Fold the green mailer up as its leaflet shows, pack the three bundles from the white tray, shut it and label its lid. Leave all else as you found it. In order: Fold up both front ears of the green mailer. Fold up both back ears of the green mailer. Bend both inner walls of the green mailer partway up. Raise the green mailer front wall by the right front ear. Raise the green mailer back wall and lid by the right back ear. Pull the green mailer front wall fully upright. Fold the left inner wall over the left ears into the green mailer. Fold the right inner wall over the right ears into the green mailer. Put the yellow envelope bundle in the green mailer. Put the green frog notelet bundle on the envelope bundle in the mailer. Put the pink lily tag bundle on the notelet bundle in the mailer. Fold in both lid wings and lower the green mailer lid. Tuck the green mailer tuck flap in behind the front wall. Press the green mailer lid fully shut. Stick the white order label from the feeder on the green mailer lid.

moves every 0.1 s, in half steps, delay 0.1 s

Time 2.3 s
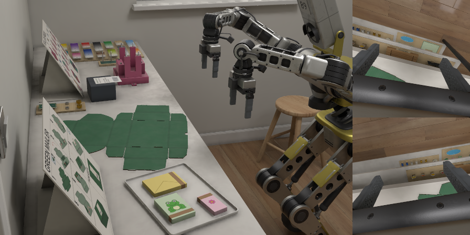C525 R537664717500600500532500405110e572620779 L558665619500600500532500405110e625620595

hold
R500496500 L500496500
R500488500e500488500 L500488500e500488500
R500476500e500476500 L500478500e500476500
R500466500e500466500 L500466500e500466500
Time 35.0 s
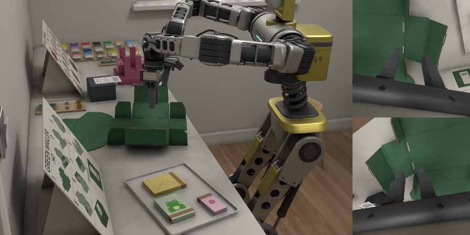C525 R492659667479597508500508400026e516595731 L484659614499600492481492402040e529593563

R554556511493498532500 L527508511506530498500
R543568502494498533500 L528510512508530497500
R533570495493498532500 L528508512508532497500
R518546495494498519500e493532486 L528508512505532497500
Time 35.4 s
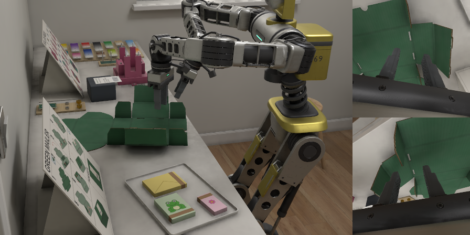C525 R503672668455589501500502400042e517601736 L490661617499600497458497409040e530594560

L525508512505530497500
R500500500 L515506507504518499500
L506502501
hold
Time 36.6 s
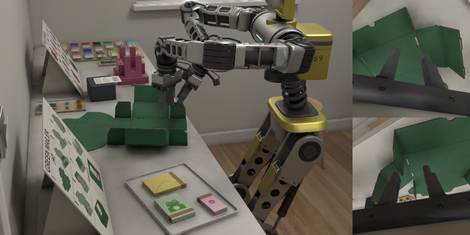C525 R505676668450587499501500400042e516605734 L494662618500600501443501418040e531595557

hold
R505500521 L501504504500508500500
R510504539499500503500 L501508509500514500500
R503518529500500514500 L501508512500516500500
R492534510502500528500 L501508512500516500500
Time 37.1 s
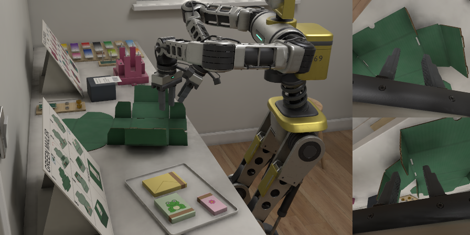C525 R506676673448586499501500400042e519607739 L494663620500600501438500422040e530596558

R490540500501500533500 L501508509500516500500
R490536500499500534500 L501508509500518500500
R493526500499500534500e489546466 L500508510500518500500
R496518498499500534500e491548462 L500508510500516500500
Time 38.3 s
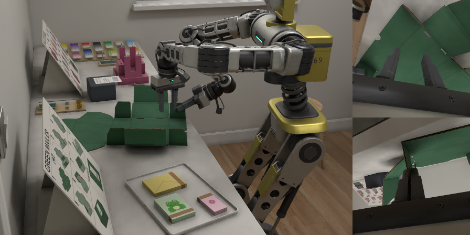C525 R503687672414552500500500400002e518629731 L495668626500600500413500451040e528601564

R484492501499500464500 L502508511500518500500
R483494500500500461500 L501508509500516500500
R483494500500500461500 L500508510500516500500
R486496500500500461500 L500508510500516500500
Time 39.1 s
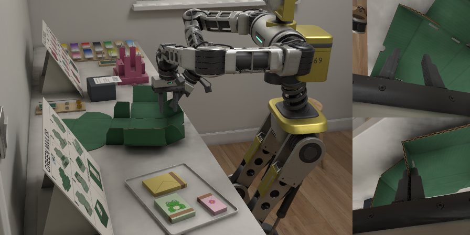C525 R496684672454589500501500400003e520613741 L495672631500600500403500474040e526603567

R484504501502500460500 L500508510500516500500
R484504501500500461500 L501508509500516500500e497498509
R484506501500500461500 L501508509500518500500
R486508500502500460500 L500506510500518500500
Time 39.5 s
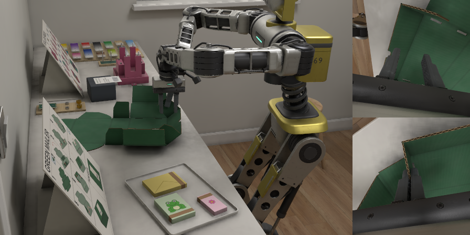C525 R492684672478597500501500400003e519611740 L495673633500600500401500485040e525604569

R486510500502500460500 L501508512500516500500
R486512500501500463500 L500508510500514500500
R486514500501500463500 L500504507500510500500
R487516499501500463500
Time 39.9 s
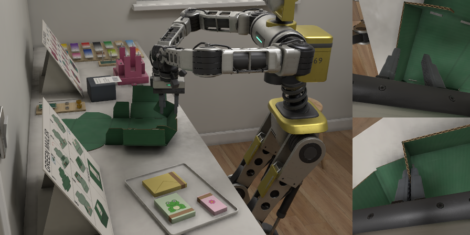C525 R489685672507600500501500400002e517613734 L496675635500600500400500498040e525605571

R488518501502500464500
R487520502502500464500 L499506498
R489522502502500464500e487522436 L499530498
R491522501502500467500e488520430 L499556498
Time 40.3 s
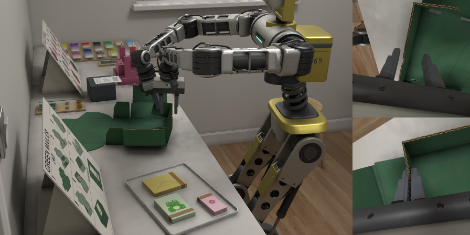C525 R485687672539592500501500400002e512619719 L496676635500600500400500500040e524606571

R496518501502500482500 L500568500
L500566500
R503510501501500502500 L501540502
hold
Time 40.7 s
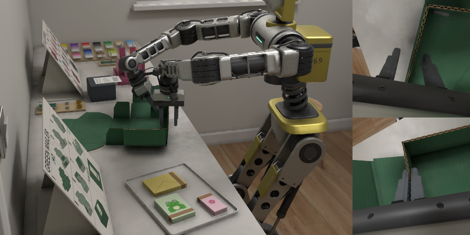C525 R484688672550587500501500400002e511620713 L496690635500600500400500500040e524613573

hold
L500498500500500500460
hold
L497500499
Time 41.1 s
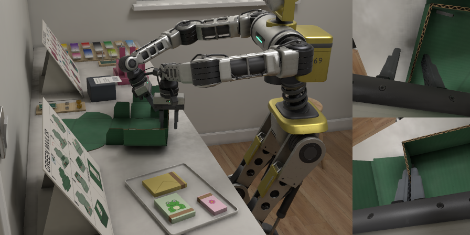C525 R484688672550586500501500400002e511620713 L496690635500600500400500500011e524613573

L500500500500500500500
R501506502
hold
L501502502
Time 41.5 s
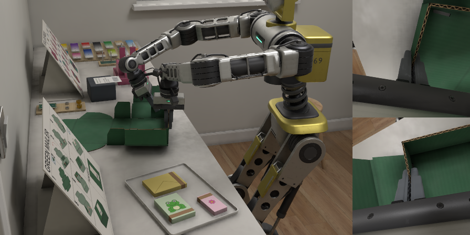C525 R484688672551586500501499400002e512621713 L495690635499600500400499499003e524613573

L501506502
L501512502
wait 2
R501506502501500502528
hold
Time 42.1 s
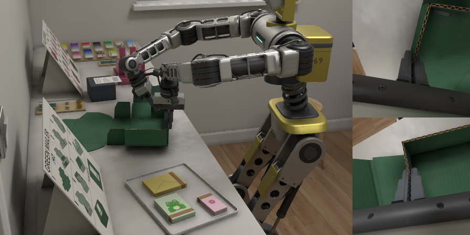C525 R484688672551586500501500400002e512621713 L495690635498600500400498499003e524613573

hold
hold
R494496502499492503500 L503512501
R487484502495478506500
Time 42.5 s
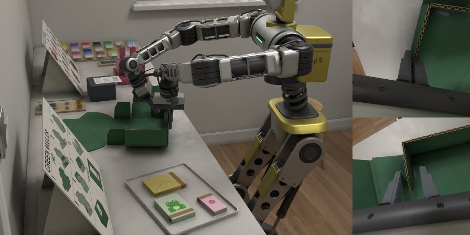C525 R484689672550587500501500400030e512621713 L495690635499600500400499499003e524613573

R482476502491470508500
R482476502491466508500
R480476502491466508500
R478478500491466508500
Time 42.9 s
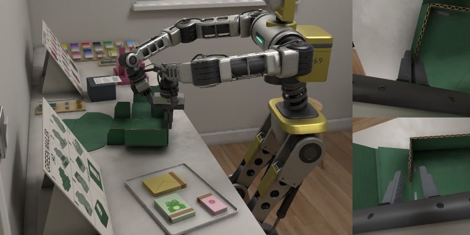C525 R481685672544589505521495402030e511618713 L495690635499600500400499499003e524613573

R477478501492468510540
R475478503491468508540
R472482502491466508534
R474486501491466508500e499480496
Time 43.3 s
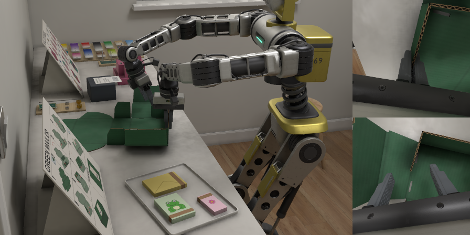C525 R476680673536593509545491411070e511615713 L495690635499600500400499499003e524613573

R474488501491468508500
R472488502491468508500
R470488502491468508500
R467490501491468508500
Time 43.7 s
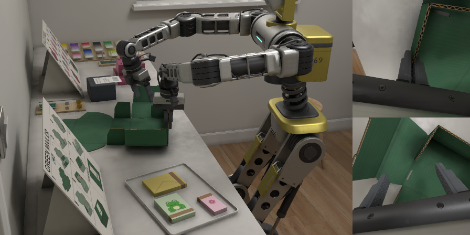C525 R471676673527596511567489427084e510611712 L495690635499600500400499499003e524613573

R468492500491466508500
R471494500491466508500
R471496500490468510500
R471498500491468511500
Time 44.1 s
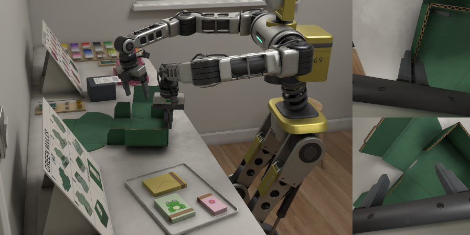C525 R464674673518598510584490447084e510610711 L495690635499600500400499499003e524613573

R470502499492466510500
R467506498491466508500
R467510498491468508500
R468514500491468508500
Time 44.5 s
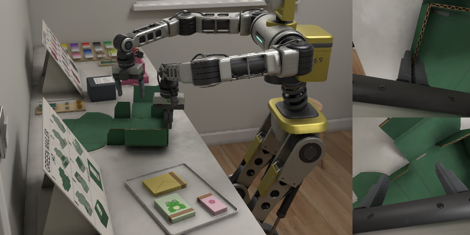C525 R457674673509599507595493471084e510611711 L495690635499600500400499499003e524613573

R470518499491468508500
R472518498491466508500
R477514499493474507500
hold
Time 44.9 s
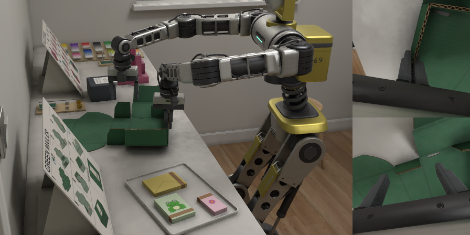C525 R451678672502600501600499496084e510613710 L495690635499600500400499499003e524613573

R496502501498498501500
hold
hold
R499532498e502508492
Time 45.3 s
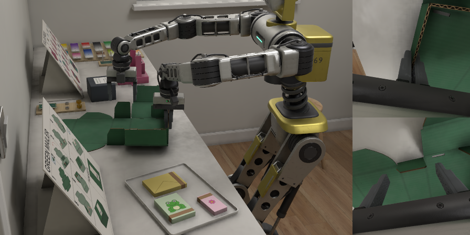C525 R449678672500600500600500501084e510614710 L495690635499600500400499499003e524613573

R498562497
R499574496
R499568496
R497542499
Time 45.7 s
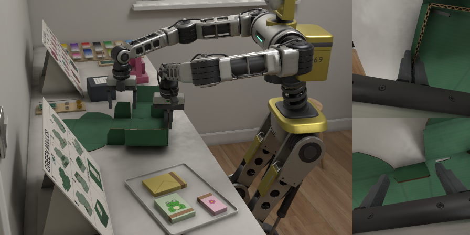C525 R449691672500600500600500501084e511621705 L495690635499600500400499499003e524613573

R497514499
hold
hold
R500502500502500499476
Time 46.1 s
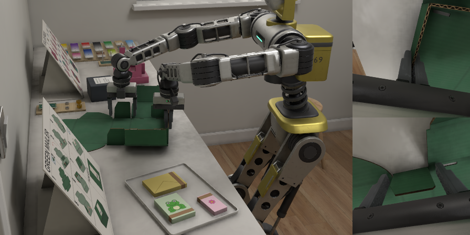C525 R449694672500600500600500501084e511622704 L495690635499600500400499499003e524613573

hold
hold
hold
R500500500499500503500
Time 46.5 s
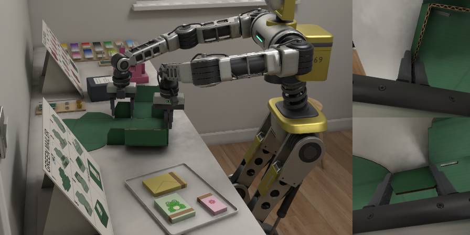C525 R449694672500600500600500501064e511622703 L495690635499600500400499499003e524613573

R500498500499500513495
R503494501500500524500
R506492501500500532500
R506492501499500534500e506474566
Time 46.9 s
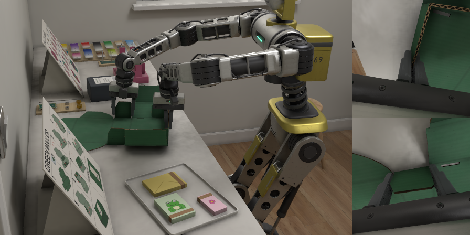C525 R449693672486599501599514501064e512619716 L495690635499600500400499499003e524613573

R507492500499498537500
R510492500500498539518
R523490499500498517500
R542486498499498484513
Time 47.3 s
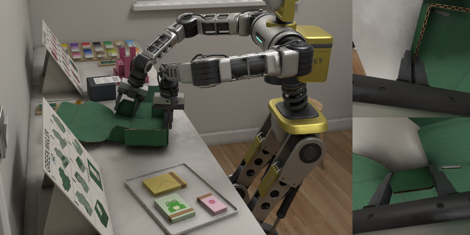C525 R451691672462592500592538501071e513615725 L495690635499600500400499499003e524613573

R550478499499500467500
R553474500500500461500
R549472498499500457500
R543470495501498456486
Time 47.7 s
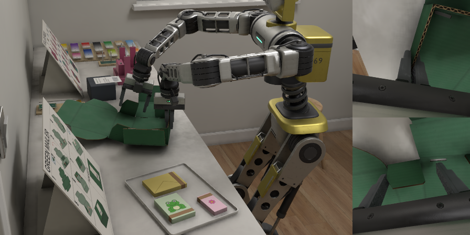C525 R461685672481598500598519500086e514612727 L496690635500600500400500501004e524613573

R544478497500498461500e493488483
R550492499500498468488 Le499500503
R553506503501498480500e502500511
R556520503501500487497 Le499498503
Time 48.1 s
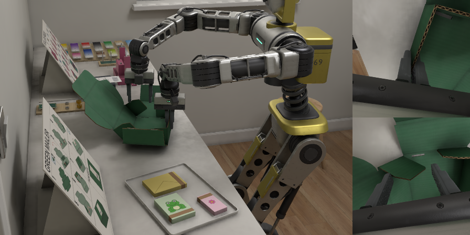C525 R469679672503600500600497501069e513608726 L496690635500600500400500501004e524613573

R547526504502500496500e509512523
R533530506501500504500
R522528504499500506500
hold
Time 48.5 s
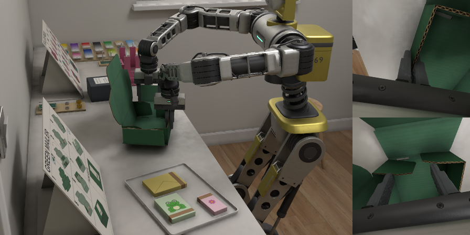C525 R477680672500600500600500502066e515608731 L496690635500600500400500501004e524612573

R502518503501502494500
hold
L493510500500496500526
hold
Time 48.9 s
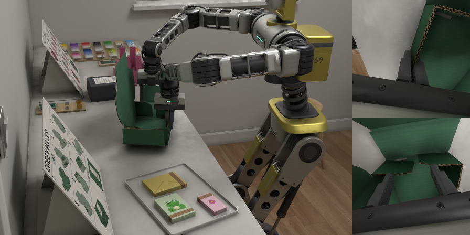C525 R478680672498600500600502501066e515609732 L496690635500600500400500501004e524612573

hold
L497504499
hold
L497484499502490503500
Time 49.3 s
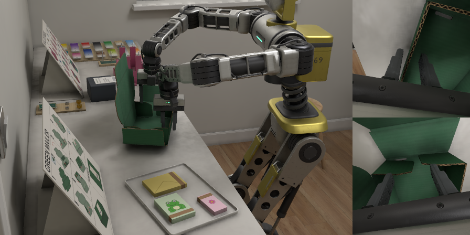C525 R478680672498600500600502501066e515609732 L496692635500600500400500500030e524613573

R501518504501500494491 L496458501507476507500
R503518505 L496442501508468509500
R507518503 L496440501510466508490
R508516502 L491442494511466509500
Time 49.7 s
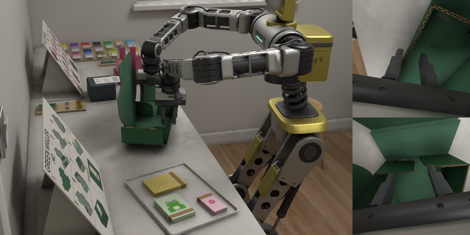C525 R478681672498600500600502501057e515609732 L495682635494600504402495481029e525608568

L489448484511464509500
L488458472511464509500
L485470464510466510500
L482478456508466509500e524488457
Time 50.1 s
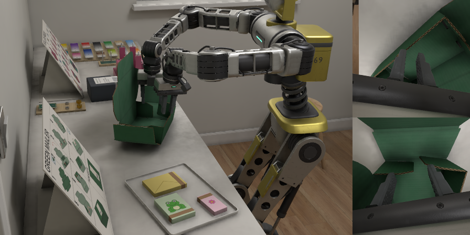C525 R478681672499600500600501501057e515609732 L494672632486599509410491458020e528604561

L482482449510466508500e529490451
L481482445511466509500e532494451
L480482443511466509500e535494452
L479486444511466509500
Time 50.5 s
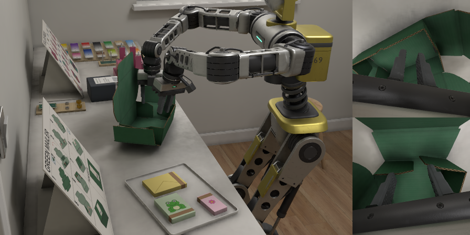C525 R478681672499600500600501501057e515609732 L490668621476596512424489435020e535602551

L477486445508466509500
L475490447508466509500
L470492446510466510500
L467498445511466509500
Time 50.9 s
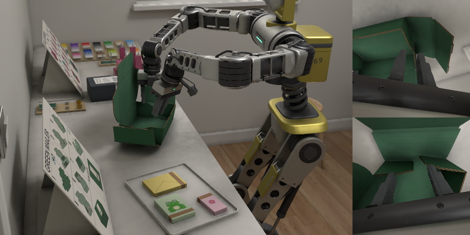C525 R478681672499600500600501501057e515609732 L484664607465593511448490415020e544603540

L464502447511466509500
L460506450510466510500
L458508449508466509500
L459506451508466509500e510506490
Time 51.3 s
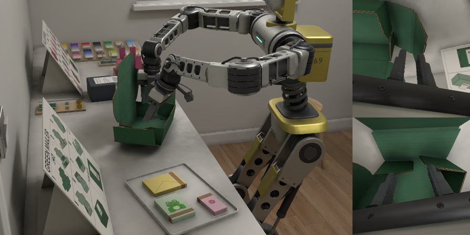C525 R478681672499600500600501501057e515609732 L477665595455589508472495404020e548605536

L460506450510466510500e510506490
L471506462507474507500e509504492
hold
L496502498
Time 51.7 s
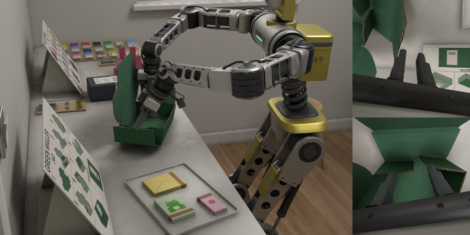C525 R478681672499600500600501501057e515608732 L470666586449586503493500400020e549606535

R504514502 L498500501500500500500
R504514502501500497494
R501514502 L476498500
R498512501500498500495 L439498496
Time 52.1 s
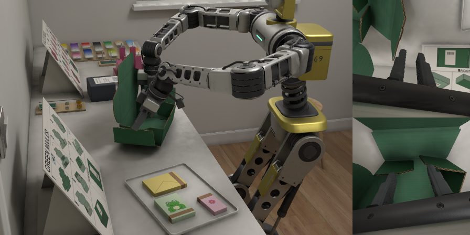C525 R478681672499600500600501501051e515608732 L469666586449586503494500400020e549606535

R494510502500496500500 L440522498500508500500
R496510501501494497500 L471556500501520502500
L496558501501520502500
L500530500
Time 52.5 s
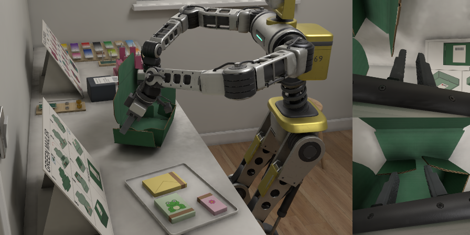C525 R478681672498600500600502504046e515608731 L460673585449586508485500401020e545611539

R498512501
hold
hold
hold
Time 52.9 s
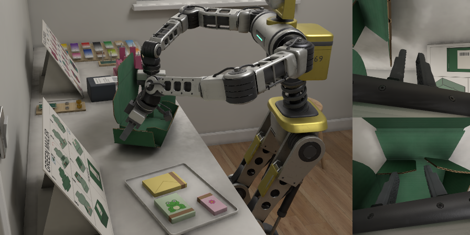C525 R477681672498600500600502504046e515608731 L460675586449585509483500402020e545611539

hold
hold
L497502499
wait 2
R500512500499500498500 L500498500497502499500
R497514499499500506500 L503476501491512501500
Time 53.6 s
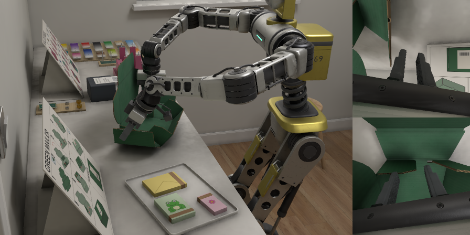C525 R477681672498600500600502504046e515608731 L460675585449585509483500402020e544611539

R496514501499500513495 L507452500486524505510e508468490
R494512502501500504500 L515448504482528505500
R494510502500500493494 L521456512480528506500
R496510501499500491500 L525474519480528506500
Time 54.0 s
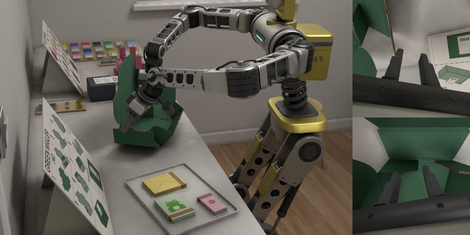C525 R476681672492600500600508504036e515608732 L462665586448585508466488407030e547605537

L530488526482528505500
L537498533481528504500
L543504538481528504500
L544504540482528505500
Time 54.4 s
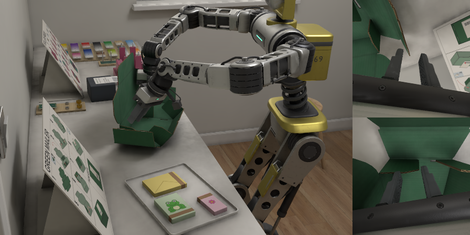C525 R476681672494600499600506504035e515609732 L469662592446584508450475417030e548603536

L543502538482528505500
L543504538482528505500
L543506541482528505500
L543508541482528505500e486490515
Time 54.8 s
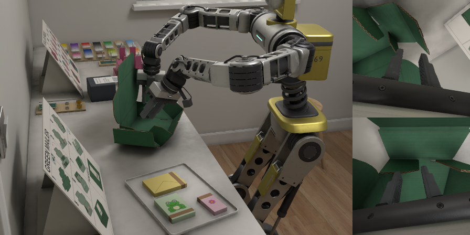C525 R476681672494600499600506504035e515609732 L479663600444582507435462434030e547603537

L543512541482528505500
L542516539482528505500
L540520538481528504500
L539520539481528504500
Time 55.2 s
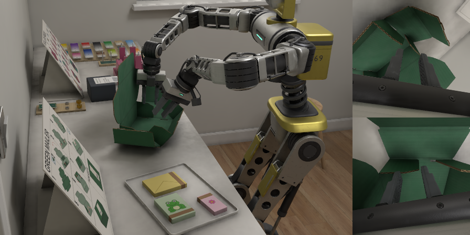C525 R476681672494600499600506504035e515608732 L490665610442581508424449459030e543602541

L540522540482528505500
L542522539482528505500
L540520538482528505500
L539520539482528505500e470498540
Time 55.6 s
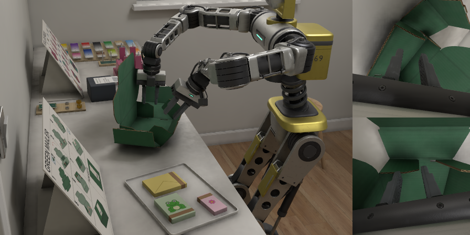C525 R476681672494600499600506504035e515608732 L498669618441580509420443481030e539603545

L539522539482528505500e468500546
L531522535482526505500
L520528530483524504500
L499542523489514502500
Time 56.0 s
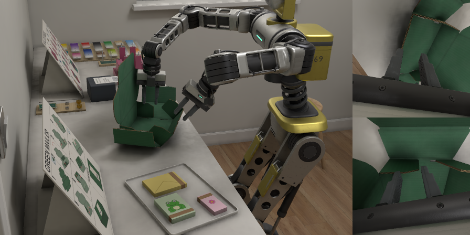C525 R476681672494600499600506504035e515609732 L506674626439579510422438506030e532604554

L478556518
L465560512
L464554508
L478534503
